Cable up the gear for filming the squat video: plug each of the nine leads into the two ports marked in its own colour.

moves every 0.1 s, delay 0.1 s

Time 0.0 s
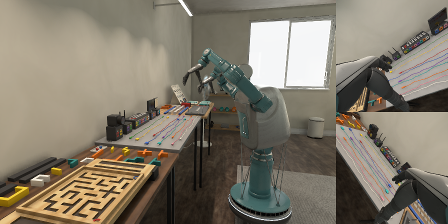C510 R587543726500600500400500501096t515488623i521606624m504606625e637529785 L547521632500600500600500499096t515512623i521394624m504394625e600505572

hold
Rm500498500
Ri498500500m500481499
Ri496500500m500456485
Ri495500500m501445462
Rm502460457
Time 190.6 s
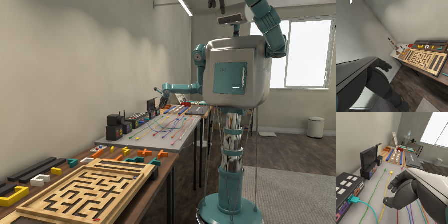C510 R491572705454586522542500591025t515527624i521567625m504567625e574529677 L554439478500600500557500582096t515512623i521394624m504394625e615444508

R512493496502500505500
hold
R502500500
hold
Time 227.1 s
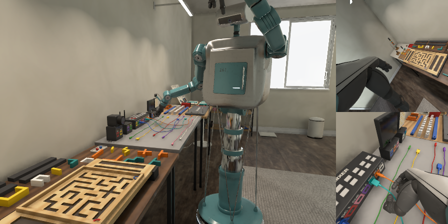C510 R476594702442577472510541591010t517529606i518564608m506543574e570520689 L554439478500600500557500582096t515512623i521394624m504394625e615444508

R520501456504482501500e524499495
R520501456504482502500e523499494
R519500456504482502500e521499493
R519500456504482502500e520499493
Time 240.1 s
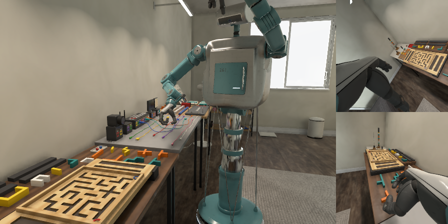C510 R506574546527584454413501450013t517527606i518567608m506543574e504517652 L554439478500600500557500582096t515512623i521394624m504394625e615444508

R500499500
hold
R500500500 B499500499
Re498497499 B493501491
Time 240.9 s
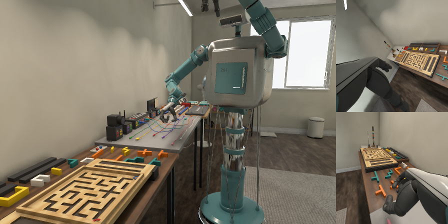C510 R508574568522584451408501460013t517527606i518567608m506543574e518516673 L547439495500600500567500575096t515512623i521394624m504394625e612444518

B451506435
R501499499500500501500 B453506437
B459505444
B468503456
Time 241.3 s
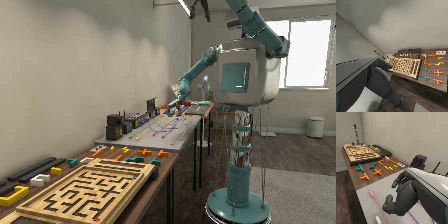C510 R517574605512584447402500478013t517527606i518567608m506543574e547516705 L542439525500600500580500561096t515512623i521394624m504394625e610444535

B479502471
B491501487
hold
hold
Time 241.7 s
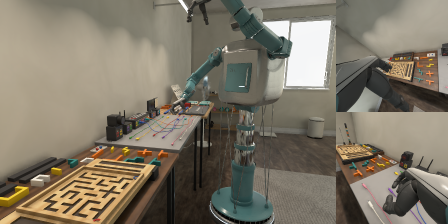C510 R521574614509584447401500484013t517527606i518567608m506543574e556516713 L541439533500600500583500556096t515512623i521394624m504394625e610444539

R499501500
hold
hold
hold
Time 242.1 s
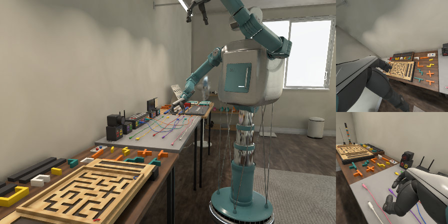C510 R521574614509584447401500484013t517527606i518567608m506543574e556516713 L541439533500600500583500556096t515512623i521394624m504394625e609444539

hold
R500502500 L500502500
R500506500e509514500 L500506500e497509501
R500514500e515528500 L499514499e495517502
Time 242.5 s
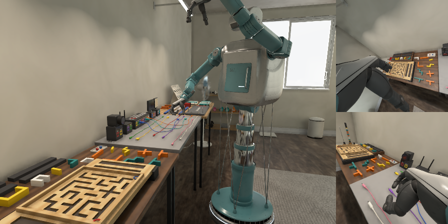C510 R521575614509584447401500484013t517527606i518567608m506543574e557519713 L541440533500600500583500556096t515512623i521394624m504394625e609445539

R500522500e516536499 L499522500e495524501
R500526500e516538498 L499526500e497527496
R500528500e517537496 L500528499e499527492
R500523500e512531497 L500524499e500522493
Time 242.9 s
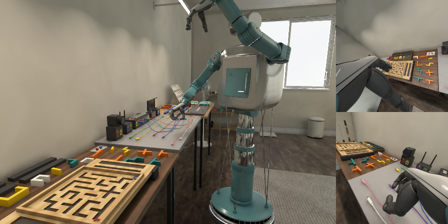C510 R521587614509584447401500484013t517527606i518567608m506543574e564534712 L541452533500600500583500556096t515512623i521394624m504394625e608457537

R500520499e509528498 L500520500e500518494
R500521500e509528497 L500520501e501518494
R501521500e509528497 L500520500e501518493
R500520500e509528497 L500520499e501518494
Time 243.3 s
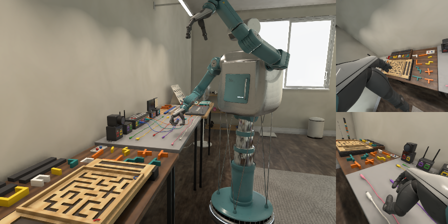C510 R521595614509584447401500484013t517527606i518567608m506543574e568546711 L540460533500600500583500556096t515512623i521394624m504394625e608465535

R500520499e510529496 L500520500e501518494
R500520500e512530495 L501520500e501518493
R500517500e513530495 L501517500e501515494
R500510500e512526495 L501511501e500510497
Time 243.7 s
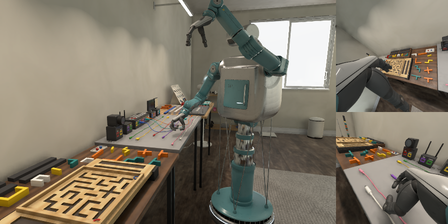C510 R521603614509584447401500484013t517527606i518567608m506543574e573559709 L541468533500600500583500556096t515512623i521394624m504394625e608473532

Re510516495 L501503501
hold
hold
hold
